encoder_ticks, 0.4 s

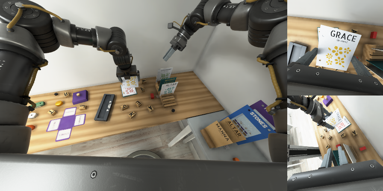R joints 114 12 -134 54 -35 74 -103, 646 -113 1084, -25 55 -79, 96 1 -29, 20. L joints 108 14 -115 95 -63 1 -4, 594 107 951, 25 -5 -97, 8 -99 7, 107. Torso joints 715. Base. Camera 125 3 1402, 60 2 -80, 3 -100 0
3342,2182,527,2666,1653,2893,881,20,3273,2205,743,3126,1329,2064,1999,107,715,0,0,2048

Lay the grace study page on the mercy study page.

3353,2187,452,2677,1739,2837,748,20,3212,2154,705,2884,1289,2231,1945,102,715,0,0,2048
